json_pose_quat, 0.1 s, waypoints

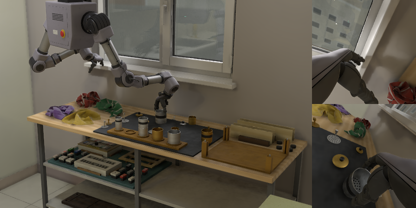R 471 -256 85, 0 0 -100, 18 98 0, 84, tips 14 -3 125, 25 96 126, 5 96 126, -11 40 66, -27 38 59. L 380 337 285, 21 55 -81, -94 -10 -31, 96, tips 15 12 123, 26 -105 124, 5 -106 125, -16 -106 122, -40 -102 103. Base. Camera -1397 -2357 970, 63 72 -28, 76 -65 1
{"right": {"position": [0.471, -0.256, 0.085], "rotation": [0.001, 0.091, 0.996, 0.001], "gripper": 0.084, "thumb": [0.014, -0.003, 0.125], "index": [0.025, 0.096, 0.126], "middle": [0.005, 0.096, 0.126], "ring": [-0.011, 0.040, 0.066], "little": [-0.027, 0.038, 0.059]}, "left": {"position": [0.380, 0.337, 0.285], "rotation": [0.296, -0.735, 0.602, 0.100], "gripper": 0.096, "thumb": [0.015, 0.012, 0.123], "index": [0.026, -0.105, 0.124], "middle": [0.005, -0.106, 0.125], "ring": [-0.016, -0.106, 0.122], "little": [-0.040, -0.102, 0.103]}, "base": [0.000, 0.000, 0.000]}

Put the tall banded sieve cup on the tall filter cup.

{"right": {"position": [0.471, -0.256, 0.076], "rotation": [0.000, 0.087, 0.996, 0.003], "thumb": [0.015, -0.003, 0.125], "ring": [-0.012, 0.040, 0.066]}, "left": {"position": [0.380, 0.337, 0.286]}}
